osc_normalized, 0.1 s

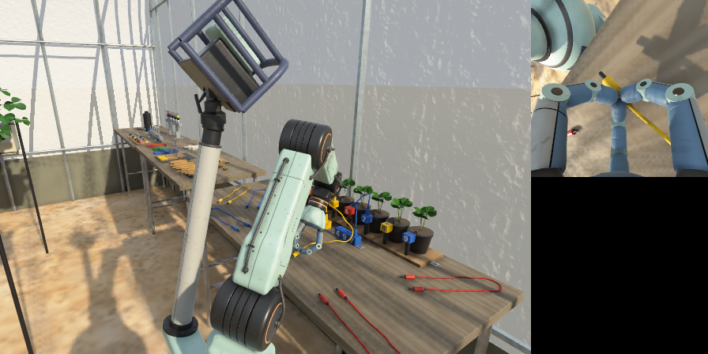R 275 223 39, -56 -14 -82, 79 21 -58, 5, tips 0 -11 131, 9 4 133, -9 4 133. Base. Camera -275 -479 561, 50 81 -30, 85 -52 -1

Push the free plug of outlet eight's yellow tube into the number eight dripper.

[0.051, -0.012, 0.049, 0.014, -0.063, -0.007, 1.00, 0.000, 0.017, -0.012, -0.014, -0.010, -0.013, 0.017, -0.010, -0.013, 0.000, 0.000, 0.000]
